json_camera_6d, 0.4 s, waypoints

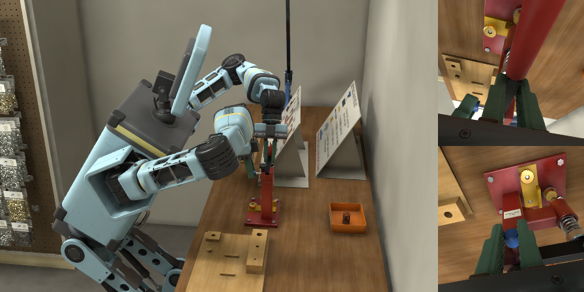R 108 88 1839, 25 89 38, 16 -42 89, 16. L 174 46 1912, -6 100 -7, 99 5 -16, 14. Base. Camera 1041, -3 -91 -42
{"right": {"position": [0.108, 0.088, 1.839], "rotation": [-0.954, 0.165, 0.252, 0.162, -0.422, 0.892], "gripper": 0.016}, "left": {"position": [0.174, 0.046, 1.912], "rotation": [0.152, 0.078, 0.985, 0.986, 0.050, -0.156], "gripper": 0.014}, "base": [0.000, 0.000, 0.000]}

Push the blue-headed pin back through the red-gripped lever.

{"right": {"position": [0.118, 0.089, 1.837], "rotation": [-0.953, 0.168, 0.253, 0.162, -0.424, 0.891], "gripper": 0.000}, "left": {"position": [0.173, 0.045, 1.912], "rotation": [0.152, 0.081, 0.985, 0.986, 0.050, -0.156], "gripper": 0.000}, "base": [0.000, 0.000, 0.000]}
